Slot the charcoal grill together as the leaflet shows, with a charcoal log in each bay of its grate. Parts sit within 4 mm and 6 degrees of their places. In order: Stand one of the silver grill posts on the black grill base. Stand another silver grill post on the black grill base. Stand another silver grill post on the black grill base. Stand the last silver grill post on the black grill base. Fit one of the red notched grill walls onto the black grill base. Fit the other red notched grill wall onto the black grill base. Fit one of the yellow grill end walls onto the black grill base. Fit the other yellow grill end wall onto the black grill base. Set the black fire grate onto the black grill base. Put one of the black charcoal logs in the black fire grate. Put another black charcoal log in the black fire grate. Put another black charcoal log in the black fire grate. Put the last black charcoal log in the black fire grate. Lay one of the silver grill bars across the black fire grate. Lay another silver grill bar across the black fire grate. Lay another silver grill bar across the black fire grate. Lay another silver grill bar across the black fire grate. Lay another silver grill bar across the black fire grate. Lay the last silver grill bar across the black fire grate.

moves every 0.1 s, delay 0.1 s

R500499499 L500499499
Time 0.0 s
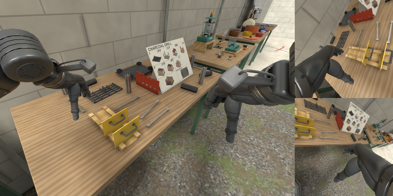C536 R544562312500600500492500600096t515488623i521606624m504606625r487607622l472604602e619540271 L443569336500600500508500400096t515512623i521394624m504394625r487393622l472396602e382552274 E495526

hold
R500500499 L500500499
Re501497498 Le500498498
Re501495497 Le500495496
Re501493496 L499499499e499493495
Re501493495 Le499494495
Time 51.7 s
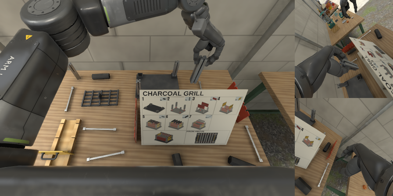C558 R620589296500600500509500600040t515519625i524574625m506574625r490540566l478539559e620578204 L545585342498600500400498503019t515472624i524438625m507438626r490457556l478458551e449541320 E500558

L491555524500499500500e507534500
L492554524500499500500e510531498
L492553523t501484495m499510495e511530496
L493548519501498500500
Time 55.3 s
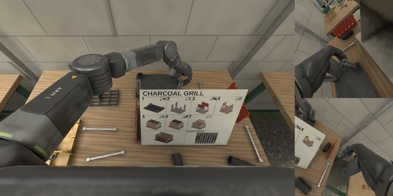C558 R620588296500600500509500600040t515519625i524574625m506574625r490540566l478539559e620578204 L540636359498600500400498500019t515472624i524438625m506439625r490457556l478458551e456571316 E500558

L499489500t500501500i500499500m500499500
L498480500t500501500i500498500m500498500e496486504
L494472501500498500500t500501500i500497500m500498500
L487469502500496500500t500502500i500497500m500497500
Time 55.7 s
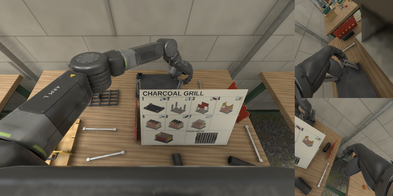C558 R620588296500600500509500600040t515519625i524574625m506574625r490540566l478539559e620578204 L540632359498600500400498500023t515475624i524437625m506437625r490457556l478458551e455569316 E500558

L475474505500491500500t500507500i500491500m500490500r500502504l501502502
L463482508500487500500t500512500i500486500m500485500r500501504l501503503
L453491510500483500500t500513500i500485500m500485500r500502507l500502505e452485504
L448496511500481499500t500508500e450485501
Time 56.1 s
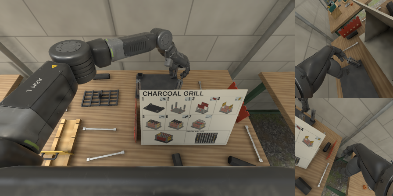C558 R620589296500600500509500600040t515519625i524574625m506574625r490540566l478539559e620578204 L531623361498600500401498489038t515481624i524428625m506427625r490459559l479460553e443562319 E500558

L445499512500479499500r500500504l500500503e451485498
L444499512499479500500r500500502e455487495
L443499513499479500500r500500502l501500502e457488492
L444499513500480500500e460489490
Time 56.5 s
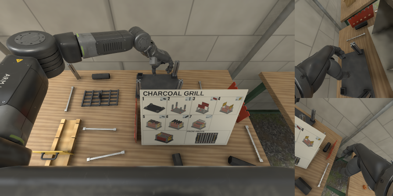C558 R620588296500600500509500600040t515519625i524574625m506574625r490540566l478539559e620578204 L511621366499600500407499462055t515489624i524418625m506418625r490459564l478461557e423556319 E500558

L444500513500479500500r500500502l501500502e462489488
L445500512500479500500e465490487
L444499513500479500500l500500501e467492486
L444499513500479500500e470494486
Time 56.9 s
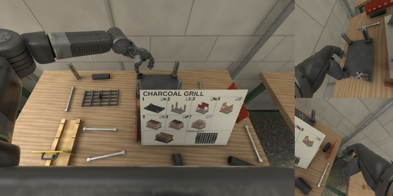C558 R621589296500600500509500600040t515519625i524574625m506574625r490540566l478539559e620578204 L489622371499600499422499438056t515489624i524418625m506418625r490459566l479461559e408553314 E500558

L443500513500479500500e470496484
L443500512500479500500e474496485
L444499513500479500500
L445499513500480500500
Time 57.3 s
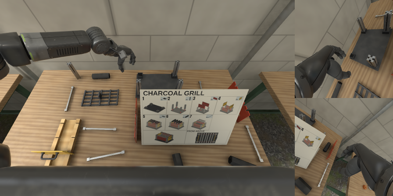C558 R621588296500600500509500600040t515519625i524574625m506574625r490540566l478539559e620578204 L467622376500600499443499418056t515489624i524418625m506418625r490459566l479461560e396550308 E500558

L444502513500480500500
L444500513500479500500
L444500513500479500500e486498489
L444501512500479501500e488497490
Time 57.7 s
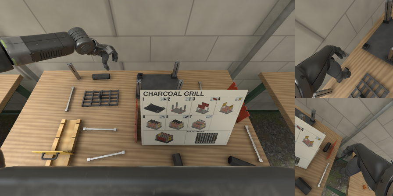C558 R621589296500600500509500600040t515519625i524574625m506574625r490540566l478539559e620578204 L446622381500600500468500405056t515489624i524418625m506418625r490459566l479461560e388551302 E500558

L443501513500479501500e490499491
L444501513500479500500e491500491
L444501513500479500500
L445504512500480500500
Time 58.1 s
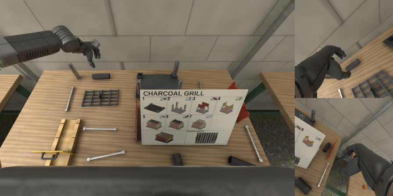C558 R621589296500600500509500600040t515519625i524574625m506574625r490540566l478539559e620578204 L424622386500600500497500400056t515489624i524418625m506418625r490459566l479461560e383550298 E500558

L444502513500479500500
L445501513500479500500
L446502513500480501500
L448503512501481501500e505502505
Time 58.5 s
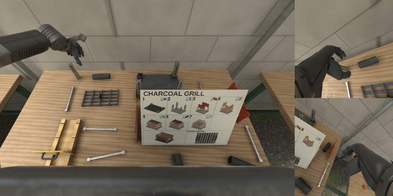C558 R621589296500600500509500600040t515519625i524574625m506574625r490540566l478539559e620578204 L402623391501600499525499403056t515489624i524418625m506418625r490459566l479461560e382552297 E500558

L455506510501483501500
L465509508501487501500
L479512505500492500500
L489512503500496500500
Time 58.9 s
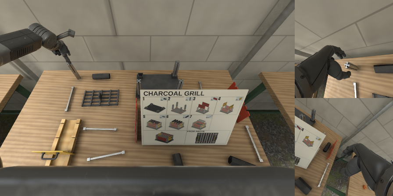C558 R621588296500600500509500600040t515519625i524574625m506574625r490540566l478539559e621578204 L384626395500600500546500411056t515489624i524418625m506418625r490459566l479461560e385554299 E500558

L496508501500498500500
L499504500
L500501500
hold
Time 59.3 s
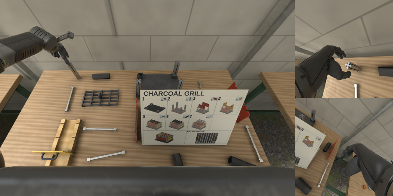C558 R621588296500600500509500600040t515519625i524574625m506574625r490540566l478539559e621578204 L381629396500600500550500413056t515489624i524418625m506418625r490459566l479461560e386556300 E500558

L500500500
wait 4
L500500500
hold
hold
L500502500t500495500i500505500m500505500
L500506500500499500500
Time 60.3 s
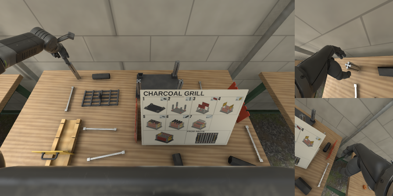C558 R621588296500600500509500600040t515519625i524574625m506574625r490540566l478539559e621578204 L381630396500600500550500413056t515489624i524418625m506418625r490459566l479461560e386557300 E500558

L500513499500498500500t500495500i500505500m500505500
L499519499500497501500t500496500i500505500m500505500
L499522499500497501500t500496500i500505500m500505500
L499520500500497500500t500496500i500505500m500505500
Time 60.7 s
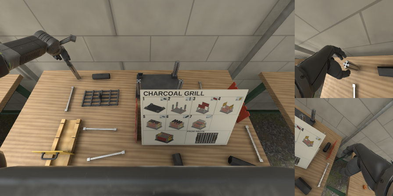C558 R621588296500600500509500600040t515519625i524574625m506574625r490540566l478539559e620578204 L381634396500600500552500415044t515483624i524424625m506424625r490459566l479461560e388559301 E500558

L499514499t500496500i500505500m500505500
L499507500t500496500i500505500m500505500
Lt500496500i500505500m500505500
L500500500t500496500i500505500m500505500
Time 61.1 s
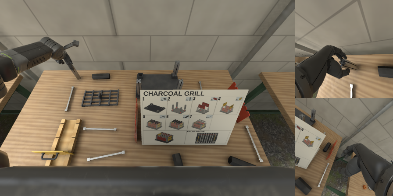C558 R621588296500600500509500600040t515519625i524574625m506574625r490540566l478539559e620578204 L381641396500600500554500416033t515479624i524431625m506431625r490459566l479461560e390562302 E500558

Lt499496500i500505500m500505500
Lt499496500i500505500m500505500
Lt500495500i500505500m500505500
Lt500498500i500505500m500505500
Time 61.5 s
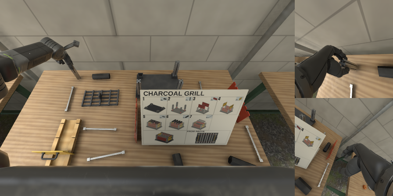C558 R621588296500600500509500600040t515519625i524574625m506574625r490540566l478539559e620578204 L381641396500600500554500416023t515474624i524436625m506437626r490459566l479461560e390563302 E500558

Lt500495499i499502499m500502499
L500500500500499500500t501488497i499504498m500504497r500500497l500499498
Lt502481494i498506497m500506496l501500497
Li499507498m500507497r500500497l501499497
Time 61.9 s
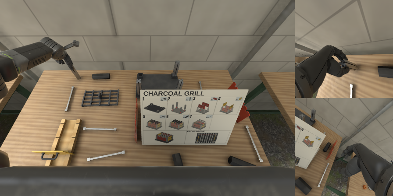C558 R621588296500600500509500600040t515519625i524574625m506574625r490540566l478539559e620578204 L381641396500600500555500416020t515474625i524438625m506438625r490459566l478461559e390563302 E500558

Li498509497m499509497r500500497l501499497
Lt501484496r500500497
Lr500500497l500500498
Lr500500497l500500498
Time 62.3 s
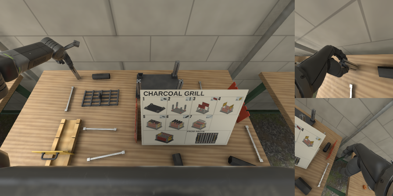C558 R621588296500600500509500600040t515519625i524574625m506574625r490540566l478539559e621578204 L381641396500600500555500416019t515472624i523438625m506438625r490459562l479460555e390563302 E500558

L500497500
L504493500500501500500t501483495r500499497l500499498
L510487500500502500500
L521482499500504500500e495485498
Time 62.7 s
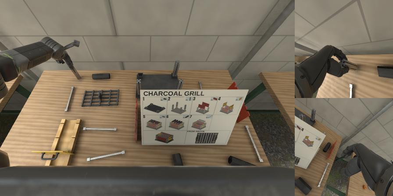C558 R621588296500600500509500600040t515519625i524574625m506574625r490540566l478539559e621578204 L382640396500600500555500416019t515472624i523438625m506439625r490459559l479460553e390562302 E500558

L534479499500506500500r500499498l500499499e497483501
L546478499500508500500e499484501
L554478499500509500500e503487505
L558479499500510499500e506488507
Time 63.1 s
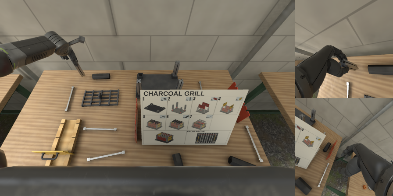C558 R621588296500600500509500600040t515519625i524574625m506574625r490540566l478539559e621578204 L394633396500600500548500412019t515472624i523438625m506439625r490458556l478458551e389556302 E500558

L559480499499510499500e509489507
L559482499499510499500e513490510
L559485500500510500500e518492514
L560491499500510500500e520496514
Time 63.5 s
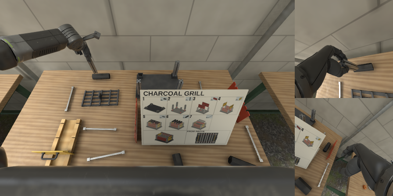C558 R621588296500600500509500600040t515519625i524574625m506574625r490540566l478539559e620578204 L417625395500600499536499407019t515472624i523438625m506439625r490458556l478458551e392552305 E500558

L561495499499510500500e523499514
L561496499499510499500e526499515
L561498499499510499500e529499515
L562499499500510499500e531502515
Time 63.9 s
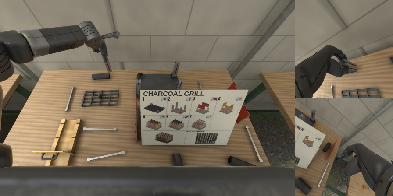C558 R621589296500600500509500600040t515519625i524574625m506574625r490540566l478539559e620578204 L441623395500600499523499403019t515472624i523438625m506439625r490458556l478458551e401551311 E500558

L561500499500510499500e534502515
L560500499500510500500t500483495i500509498r499499500
L559499499500510500500
L553502499500509500500
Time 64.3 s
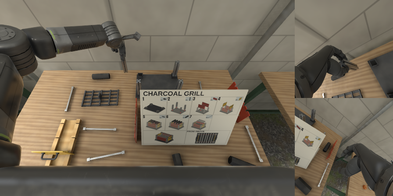C558 R621589296500600500509500600040t515519625i524574625m506574625r490540566l478539559e620578204 L465623395500600498509498400019t515472624i523438625m506439625r490457556l478458551e414552316 E500558

L543506499500507499500
L530509499500505499500
L517510499
L506509499500501500500
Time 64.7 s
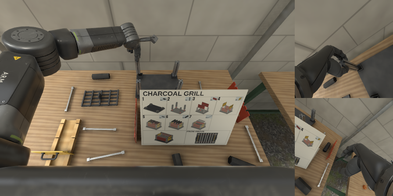C558 R621589296500600500509500600040t515519625i524574625m506574625r490540566l478539559e620578204 L483626394500600498499498400019t514472624i525439626m506438626r489457556l478458551e426555319 E500558

L501505500
L499502500
hold
hold
